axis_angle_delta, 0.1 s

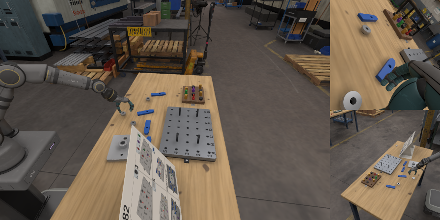R 528 318 52, 0 0 -100, 95 33 0, 46, tips 12 10 105, 17 69 106, 3 69 105. Base. Camera 770 -432 633, -1 79 -61, 100 0 -1

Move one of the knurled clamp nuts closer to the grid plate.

position: -2.1 1.4 -1.4; rotation: 0.08 0.11 0.99 3.2; gripper: 4.6; thumb: 0.0 -0.1 0.0; index: 0.0 0.0 0.0; middle: 0.0 0.0 0.0
